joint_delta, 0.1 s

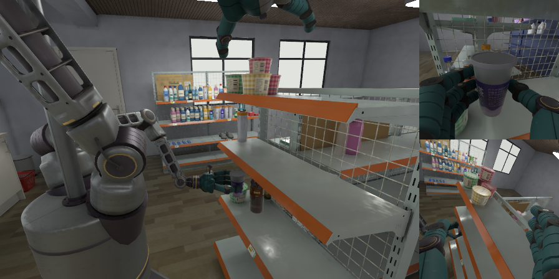R joints 44 -42 -25 114 48 75 -20, 289 -530 961, 94 13 -31, 23 -91 33, 202, tips 0 -119 232, 37 116 235, 0 116 235, -37 116 235. L joints 5 84 11 100 127 60 -112, 714 -294 218, 53 -84 -10, -84 -54 0, 72, tips 0 59 232, 37 -43 235, 0 -41 235, -37 -39 235. Torso joints 58. Camera -308 -685 824, 84 47 -28, 48 -88 -3

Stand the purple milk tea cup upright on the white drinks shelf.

L481528501501490506487485t500490498i500507498m500505499r500503499
